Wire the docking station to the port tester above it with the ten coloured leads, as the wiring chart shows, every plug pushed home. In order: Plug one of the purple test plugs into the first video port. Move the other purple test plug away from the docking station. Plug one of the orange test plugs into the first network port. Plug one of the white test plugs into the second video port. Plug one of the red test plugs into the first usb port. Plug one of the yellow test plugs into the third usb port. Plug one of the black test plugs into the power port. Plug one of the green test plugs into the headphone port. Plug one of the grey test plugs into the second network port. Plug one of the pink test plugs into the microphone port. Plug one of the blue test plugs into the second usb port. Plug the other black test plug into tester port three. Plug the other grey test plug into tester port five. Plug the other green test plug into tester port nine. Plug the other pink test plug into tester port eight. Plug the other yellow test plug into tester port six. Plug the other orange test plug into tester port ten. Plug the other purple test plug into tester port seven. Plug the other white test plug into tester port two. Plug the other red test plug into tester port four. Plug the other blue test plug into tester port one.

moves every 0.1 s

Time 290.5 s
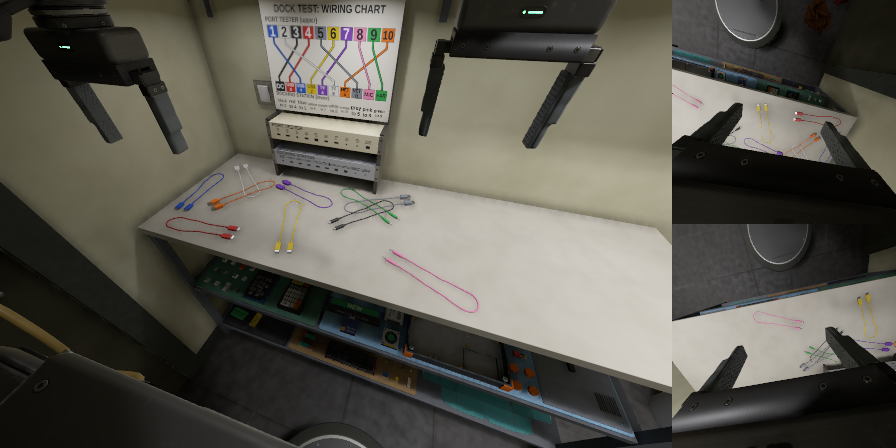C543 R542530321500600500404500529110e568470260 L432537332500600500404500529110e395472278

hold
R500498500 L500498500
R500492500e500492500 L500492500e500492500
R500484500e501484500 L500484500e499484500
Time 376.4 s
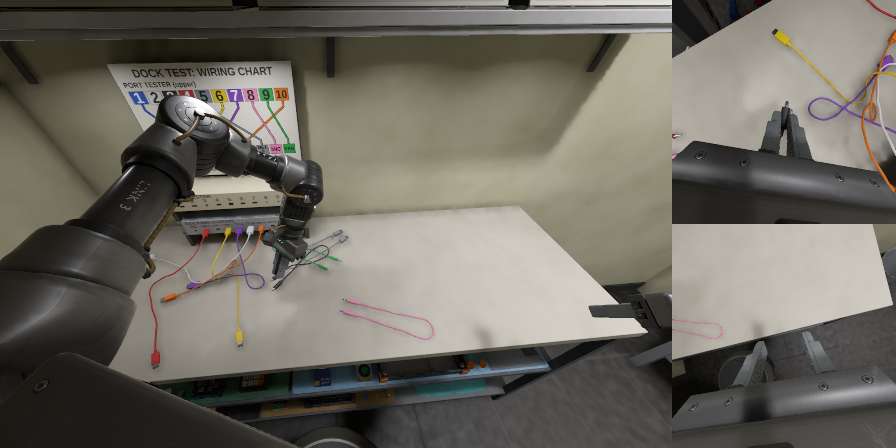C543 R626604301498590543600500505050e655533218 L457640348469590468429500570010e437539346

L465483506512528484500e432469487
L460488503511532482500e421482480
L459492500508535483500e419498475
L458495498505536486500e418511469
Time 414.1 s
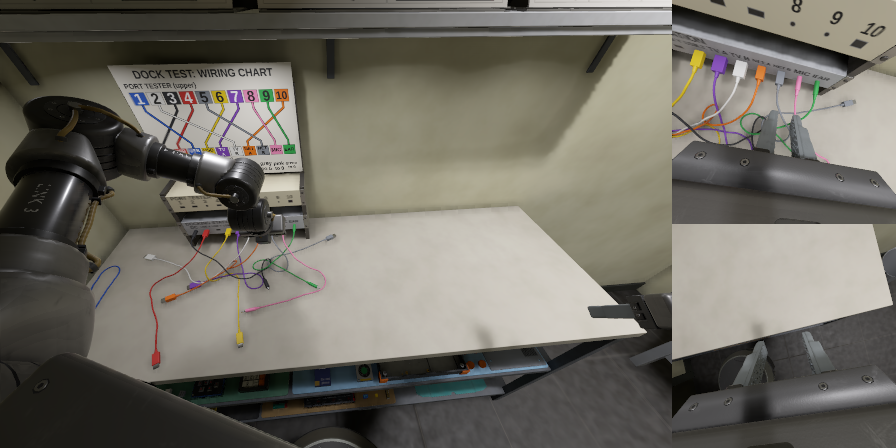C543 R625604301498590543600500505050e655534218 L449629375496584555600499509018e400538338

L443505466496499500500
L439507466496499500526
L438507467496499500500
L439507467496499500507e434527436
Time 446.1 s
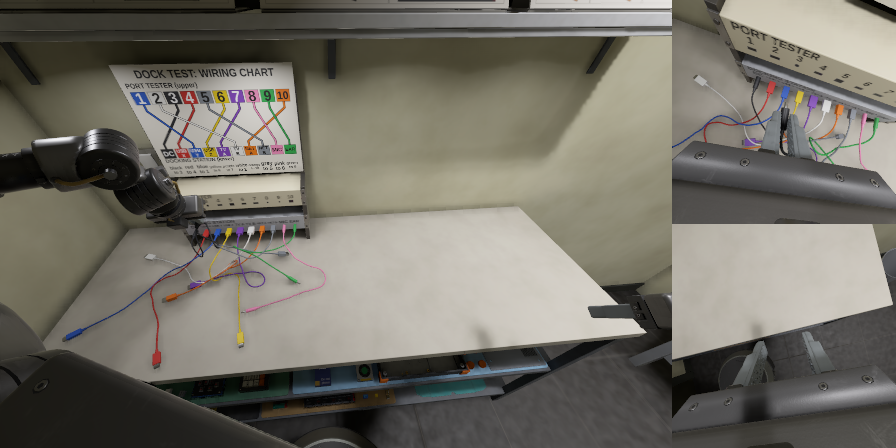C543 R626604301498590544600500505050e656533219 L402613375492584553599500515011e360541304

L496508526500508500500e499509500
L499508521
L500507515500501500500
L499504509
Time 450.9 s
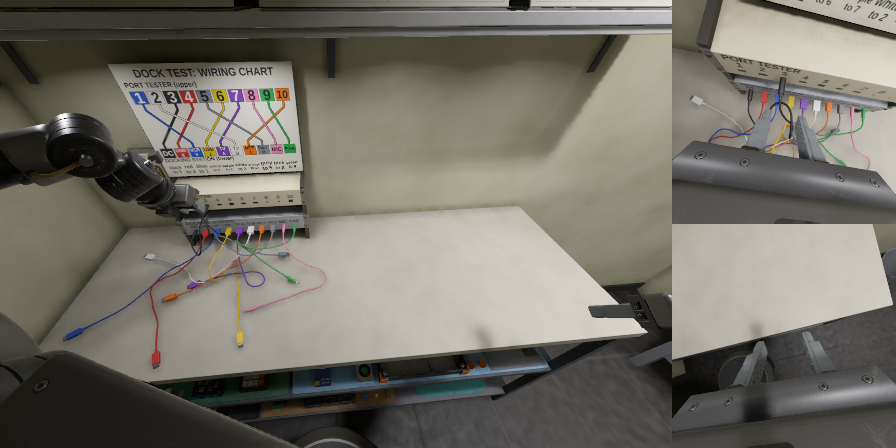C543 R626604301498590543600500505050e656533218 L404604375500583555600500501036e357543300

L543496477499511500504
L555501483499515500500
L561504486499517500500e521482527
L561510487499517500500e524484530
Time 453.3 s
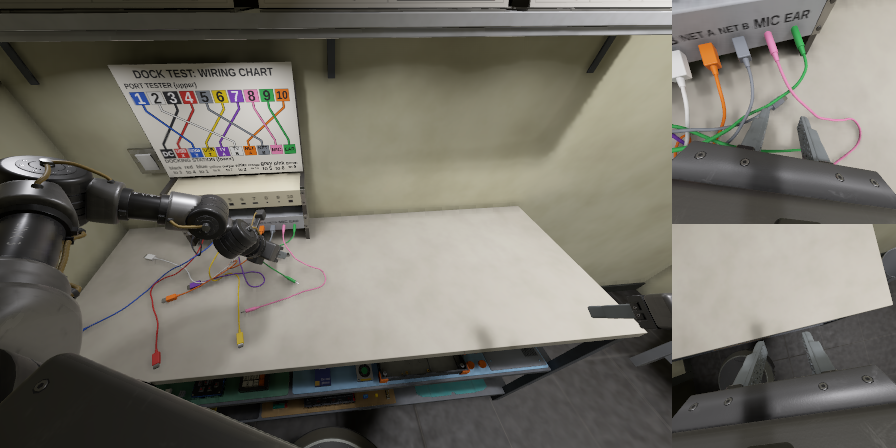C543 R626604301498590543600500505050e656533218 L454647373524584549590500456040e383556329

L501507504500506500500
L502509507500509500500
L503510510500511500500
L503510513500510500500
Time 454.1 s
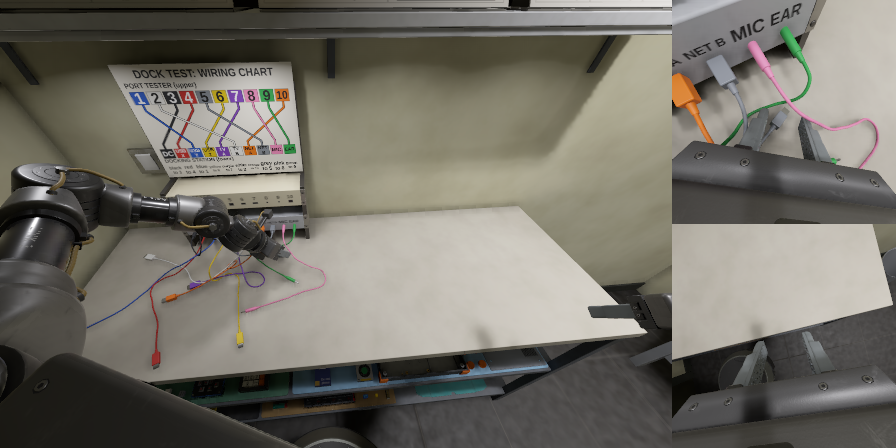C543 R626604301498590543600500505050e656533218 L456654381534584543579500439043e384560330

hold
hold
hold
L500501502500501500500
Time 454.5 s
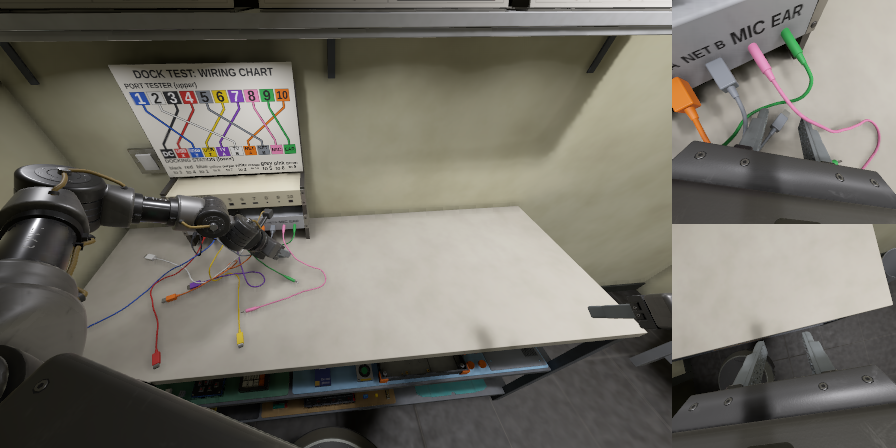C543 R626604301498590543600500505050e656533218 L456655381534584543579500438043e385560330

L500503503500502501500
L499506503500503501500
L499509502
L499508501500501500500
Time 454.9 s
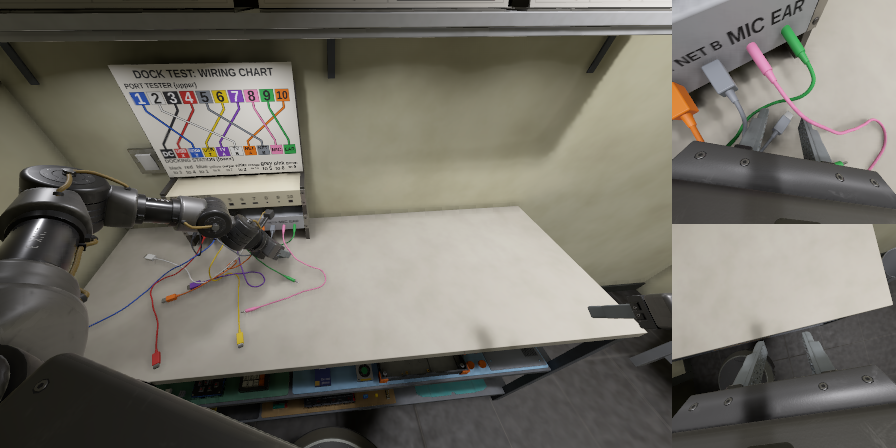C543 R626604301498590543600500505050e656533218 L456657383535584542577500436043e385561331

L500507500
hold
hold
hold
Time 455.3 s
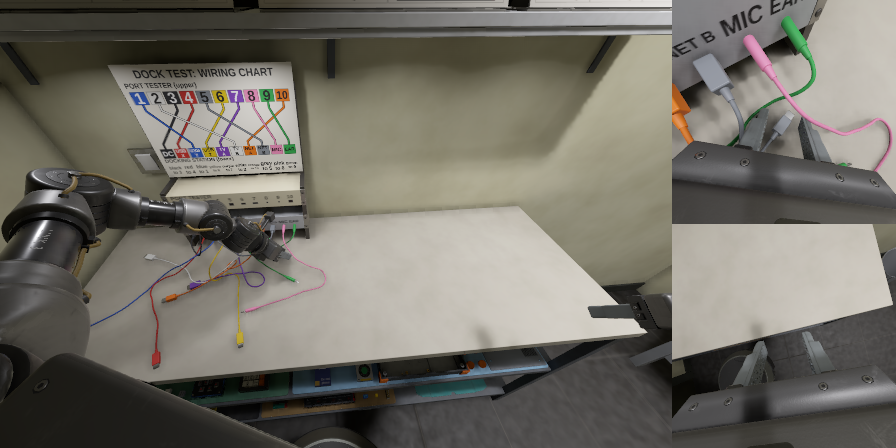C543 R626604301498590543600500505050e656533218 L456658383535584542576500436043e386563331

L499500500500500500497
hold
hold
L500500500500500500497
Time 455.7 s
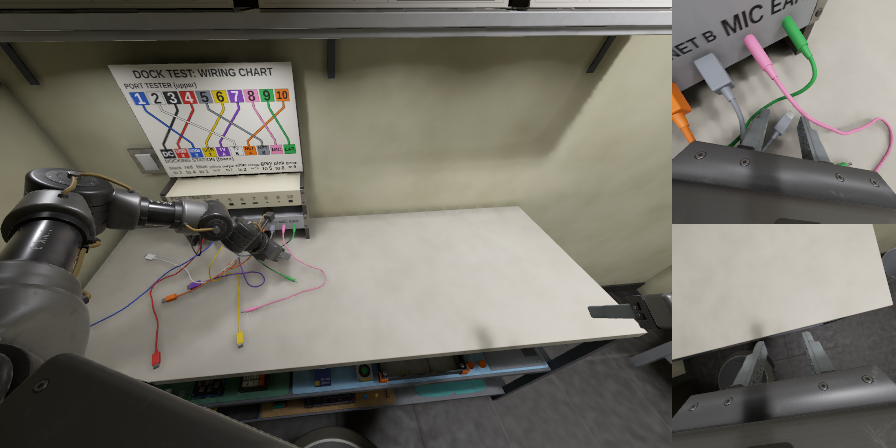C543 R626604301498590543600500505050e656533218 L456658383535584542576500435040e386562331

hold
L500500500500500500497
hold
L500500500500500500497
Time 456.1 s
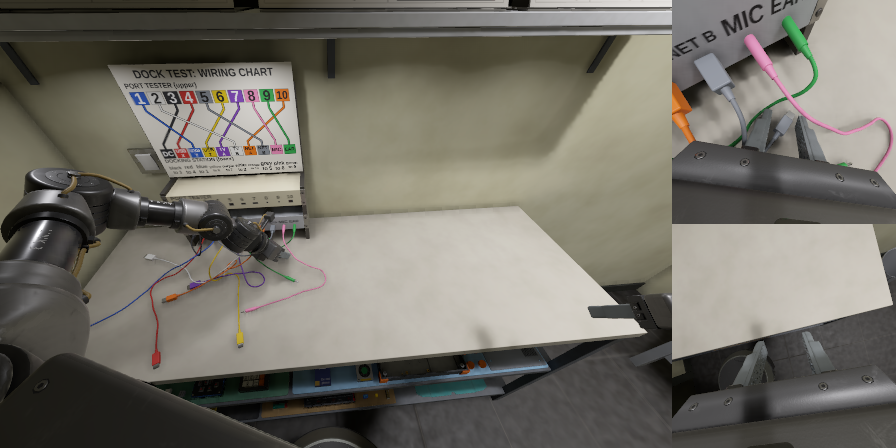C543 R626604301498590543600500505050e656533218 L456658383535584542576501435034e386562331

hold
L500500500500500500497
hold
L500500500500500500497
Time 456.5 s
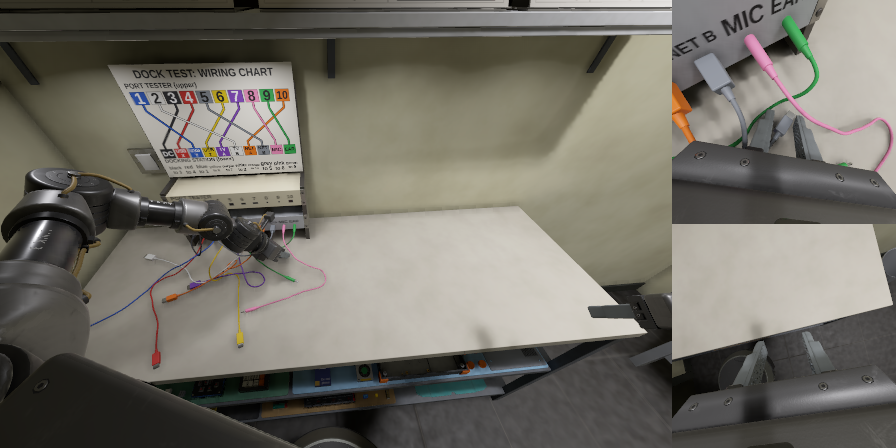C543 R626604301498590543600500505050e656533218 L456658383535584542576501435028e386562331

hold
L500500500500500500497
hold
L500500500500500500497
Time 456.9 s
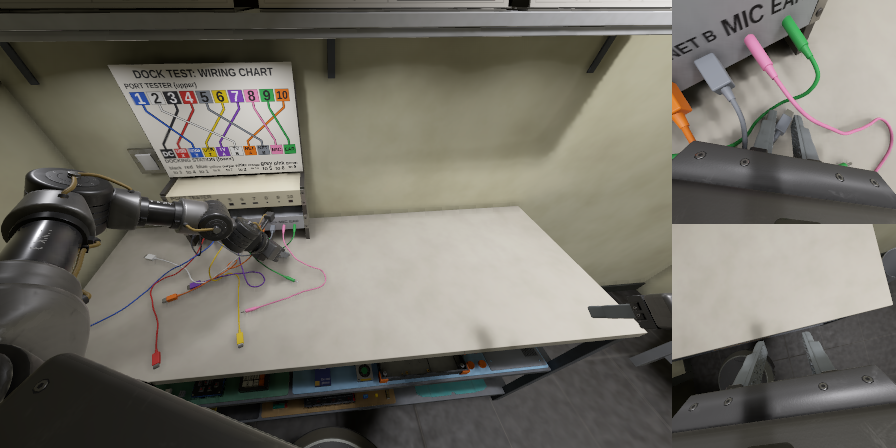C543 R626604301498590543600500505050e656533218 L456658383535584542576501435022e386562331

hold
L500500500500500500497
hold
L500500500500500499497
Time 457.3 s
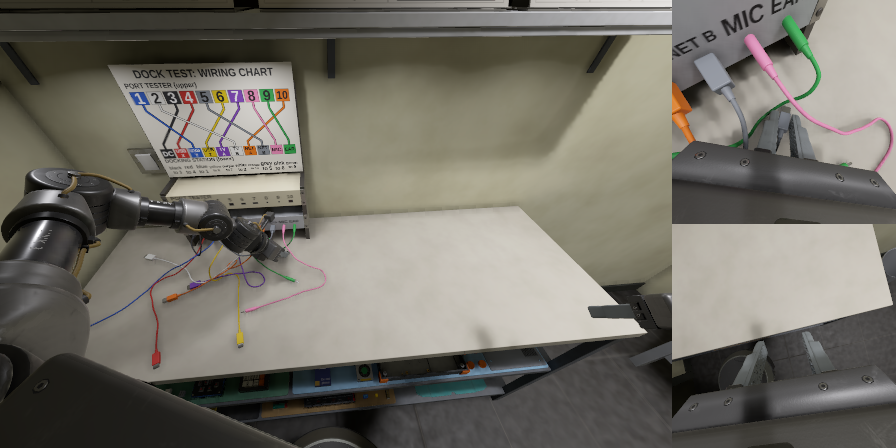C543 R626604301498590543600500505050e656533218 L455658383535584542576501435016e386562331

Le501497501
L500500500500500500497
hold
hold
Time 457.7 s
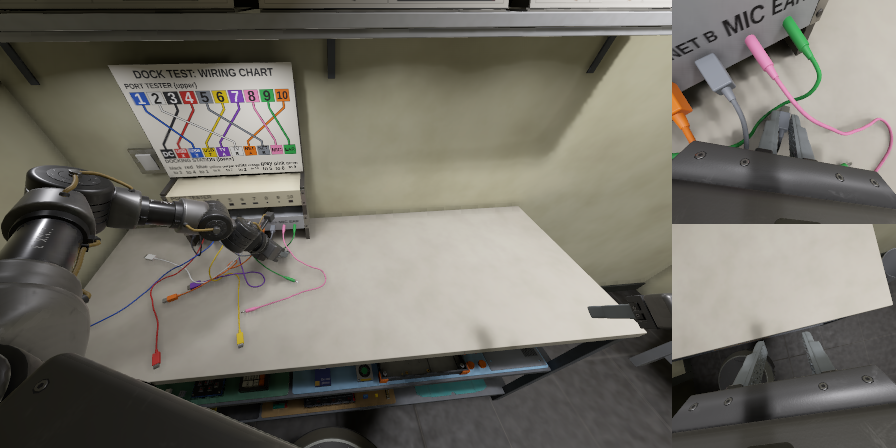C543 R626604301498590543600500505050e656533218 L456659383535584542576500436014e386562331

hold
L500501500
L500503500
L500505500
L500507500
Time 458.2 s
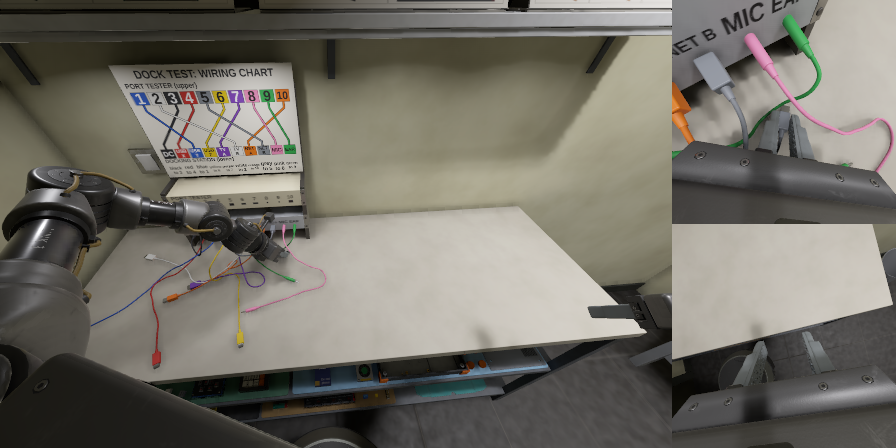C543 R626604301498590544600500505050e656533219 L456659383535584542576500435015e386562331

L500508500
L501507501
hold
hold
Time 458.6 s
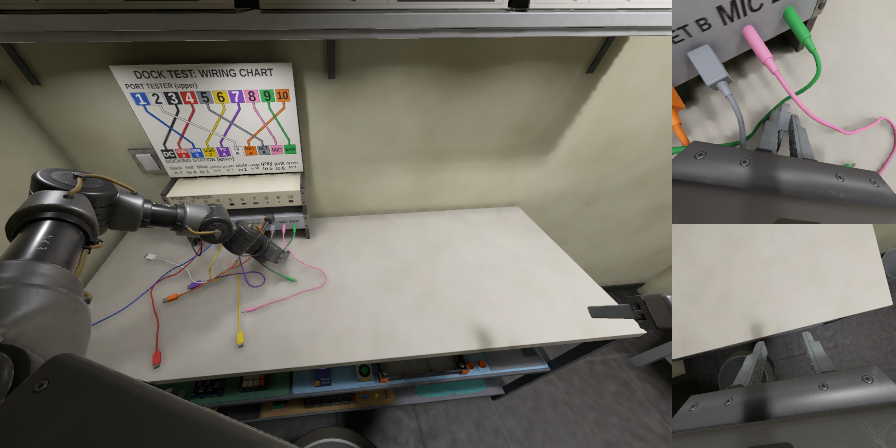C543 R626604301498590544600500505050e656533219 L456660383535584542576500436015e387563332

L500503501499500500493
L500503501499500500493
L500502501499500500493
hold
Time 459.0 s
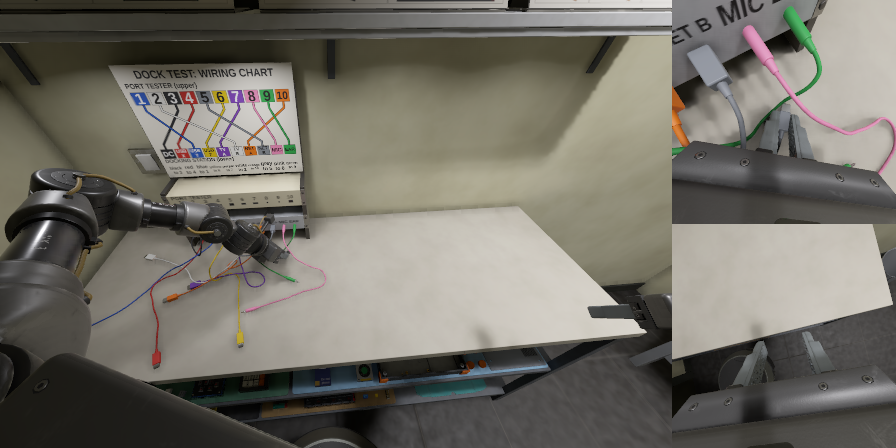C543 R626604301498590544600500505050e656533219 L455660383535584542576500436014e387563331

hold
L500500499
L500497497
L499493493500499500500
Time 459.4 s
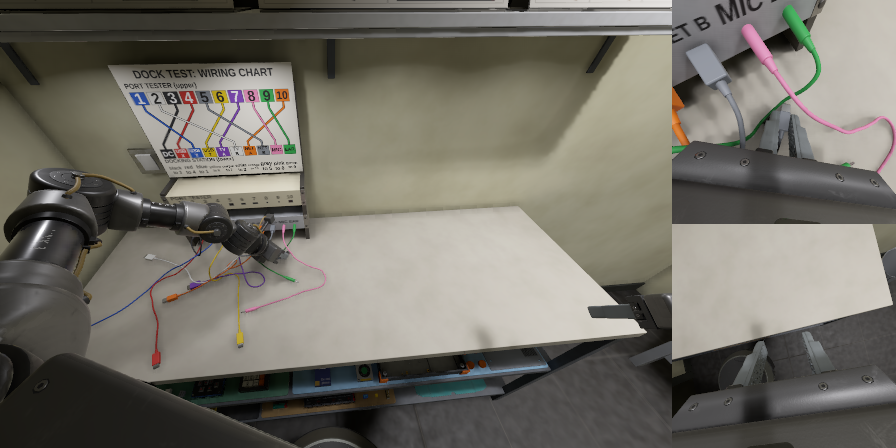C543 R626604301498590543600500505050e656533218 L455660382535584541576500436014e386563331

L498488489500497500500
L497485485501496500500
L497482483500495500500
L497480482500493500500
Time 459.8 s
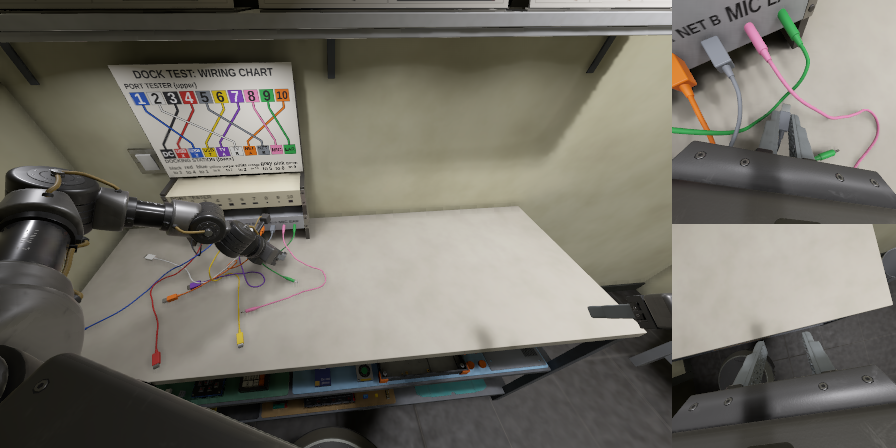C543 R626604301498590543600500505050e656533218 L454654376533584543580500440014e382560328

L497479482500492500500
L496477482500490501500
L496475483500489501500
L495472484500489500500
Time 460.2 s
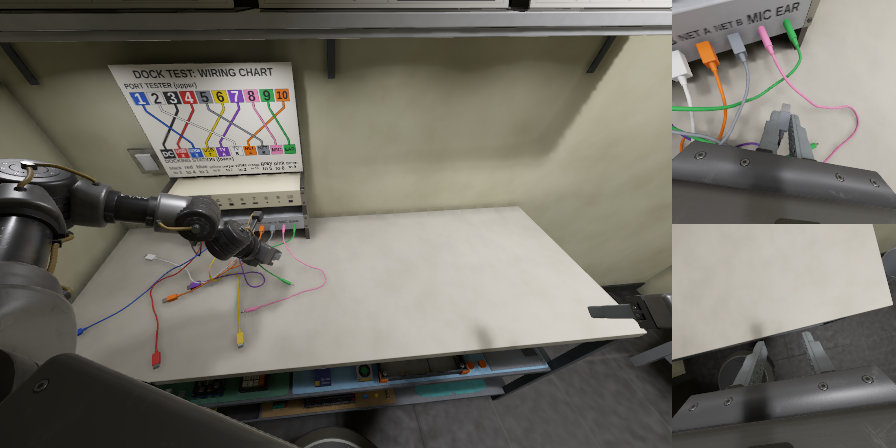C543 R626604301498590543600500505050e656533218 L453644369526584548587500451014e379555326

L494471486499489500500e502479500
L494472490499490500500e504478503
L494476493500492501500e505481503
L495482495500494501500e505484503
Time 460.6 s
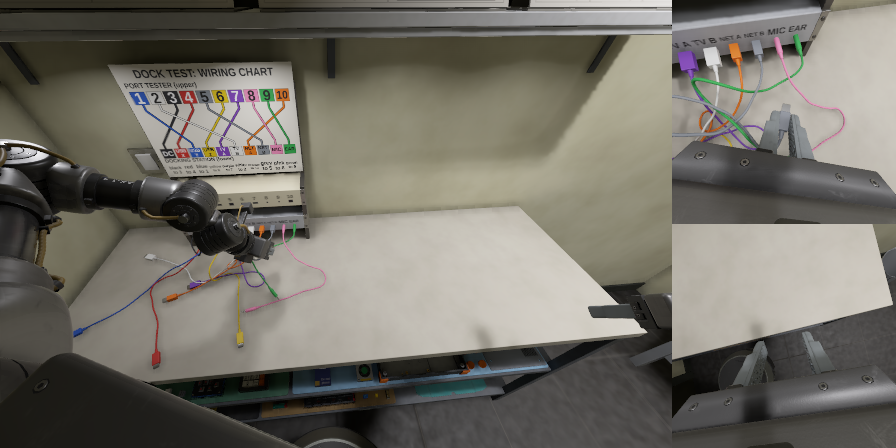C543 R626604301498590543600500505050e656533218 L450633364520584551593500464014e379547326

L497489497e504490503
L499495498499498500500
hold
hold
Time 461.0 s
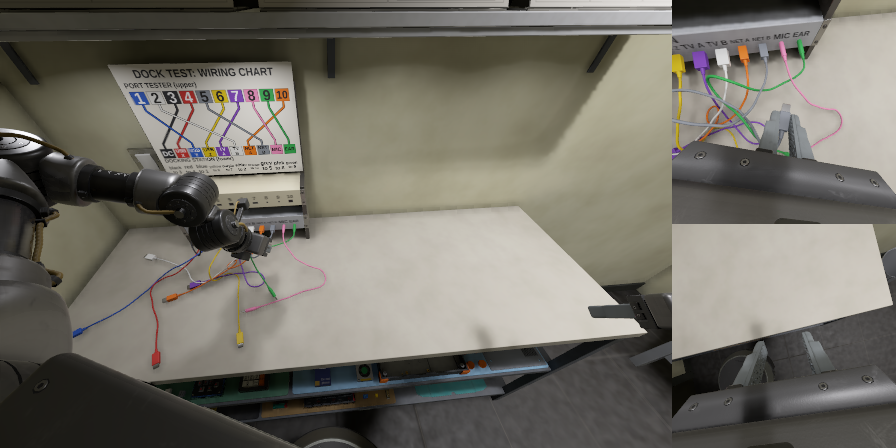C543 R626604301498590543600500505050e656533218 L450630363518584551594500467014e380544327

hold
hold
hold
hold
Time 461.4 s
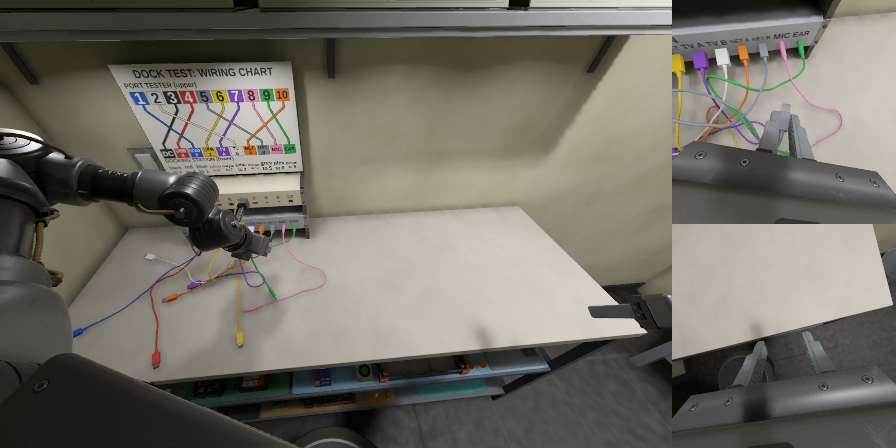C543 R626604301498590543600500505050e656533218 L450630363518584551594500467014e380544327

hold
L500499500
L499495500
L498489501501499500500
L496480501501498500500
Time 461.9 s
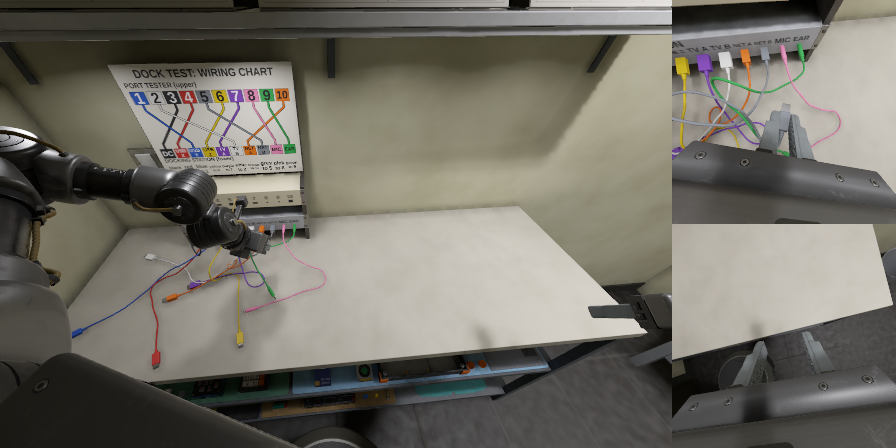C543 R626604301498590543600500505050e656533218 L449627363518584552595500468014e380543326

L493471502501497500500
L490464504501496500500
L487461505502495500500
L483463508503493500500
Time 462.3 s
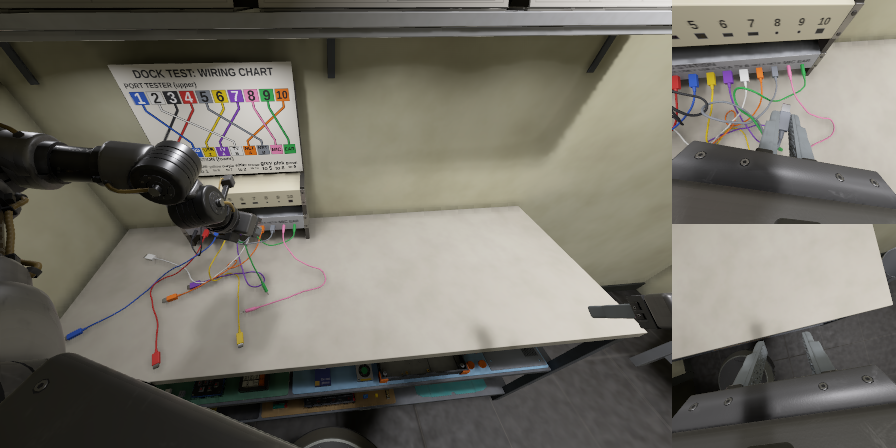C543 R626604301498590543600500505050e656533218 L444612365515582555596500474014e377536323

L477469510504491499500e490486486
L470479513506488499500e487493485
L465489515507486500500
L463501516507485500500
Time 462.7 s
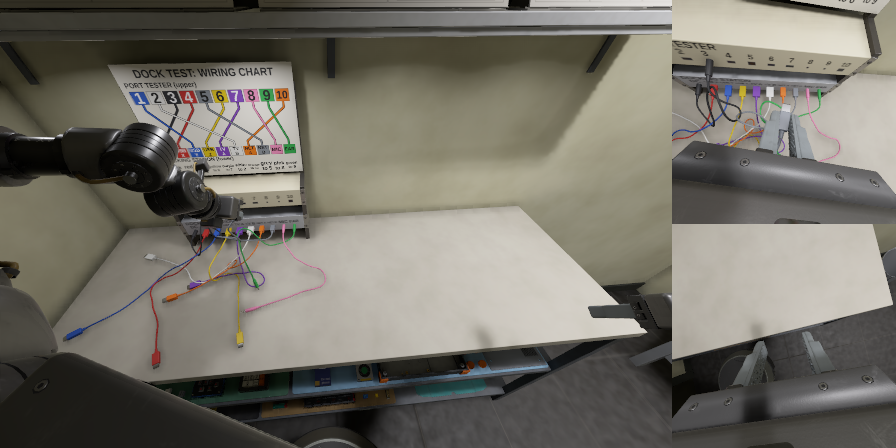C543 R626604301498590543600500505050e656533218 L432604371505577563600500491014e371533317

L464510517507486500500
L470517519506488500500
L477519522504491500500
L486519524502495500500
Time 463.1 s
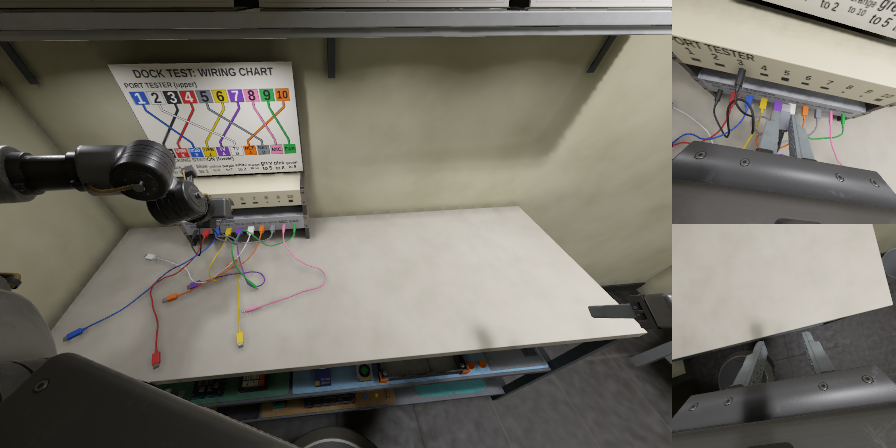C543 R626604301498590543600500505050e656533218 L420611380495573568600500507014e368540314

L492516524501498501500
L497511520501499501500
L499507515501500500500e503502504
L500504509e502499502
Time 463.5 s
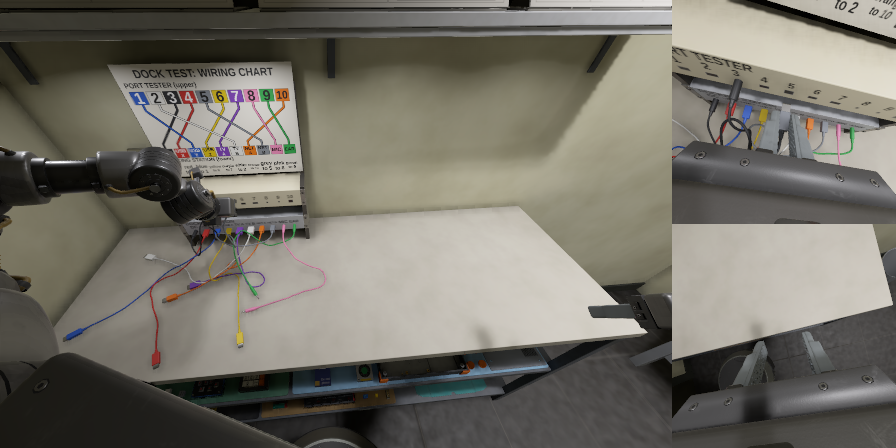C543 R626604301498590543600500505050e656533218 L419616387494572569600501508014e369542316

hold
hold
hold
hold
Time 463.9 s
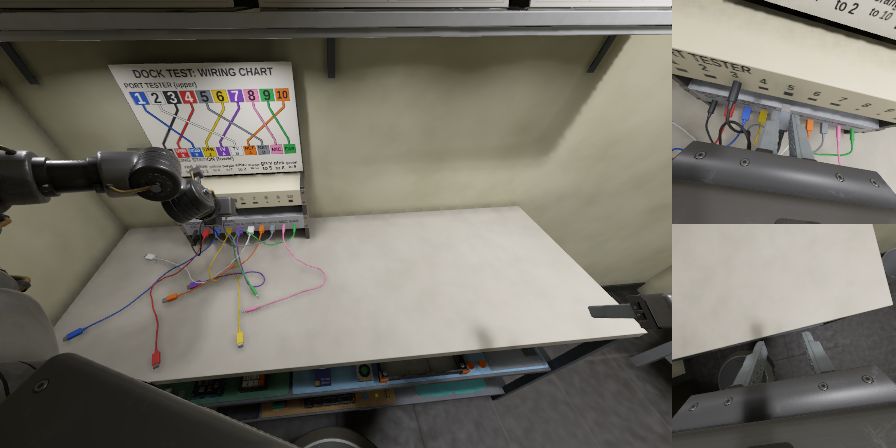C543 R626604301498590543600500505050e656533218 L419616388494572569600500508014e369542317

hold
L500500503
L499499505
L499499508
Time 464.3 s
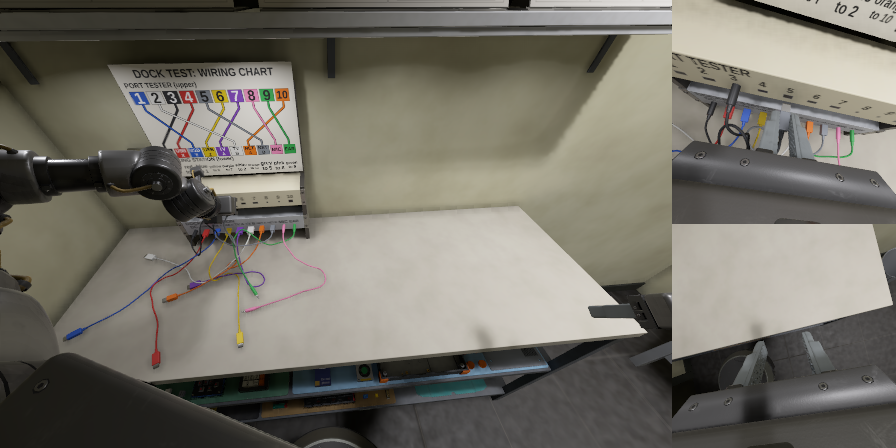C543 R626604301498590543600500505050e656533218 L419616389494572569600500508014e370542317

L499499510501500499500
L499500511
L499500509502500500500
L499500507
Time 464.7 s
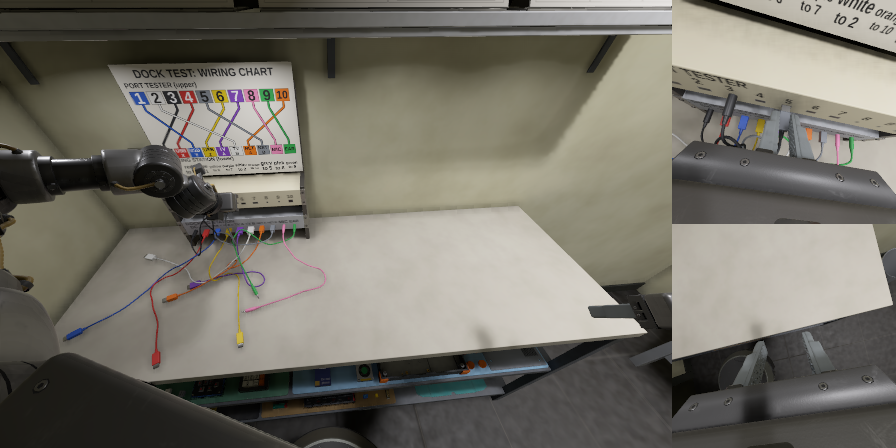C543 R626604301498590544600500505050e656533218 L418616393494571570600500508014e370542318

L500500505
hold
hold
L500500502
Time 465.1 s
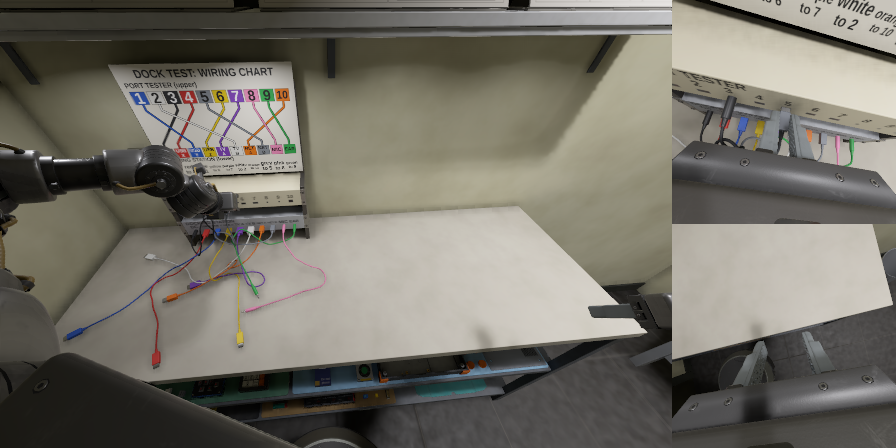C543 R626604301498590544600500505050e656533218 L419616394494571570600500508014e370543318

hold
hold
L499500505
L499500508
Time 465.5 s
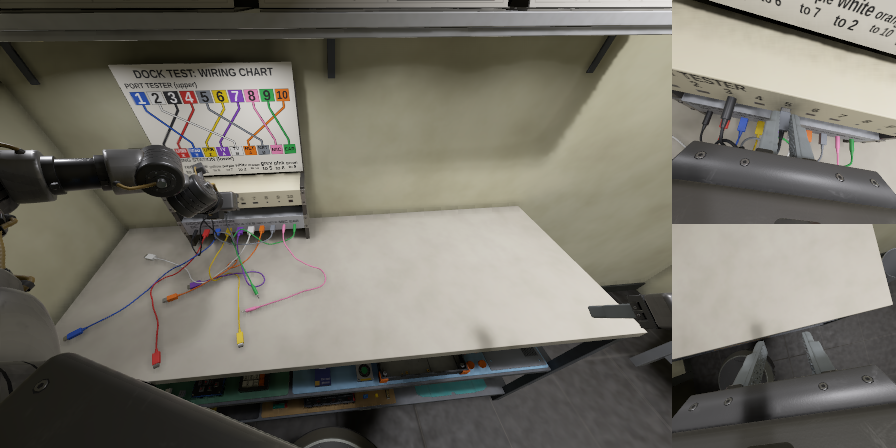C543 R626604301498590544600500505050e656533219 L418616394495571570600500508014e370543318

L499500510
L499500511
L499500511
hold
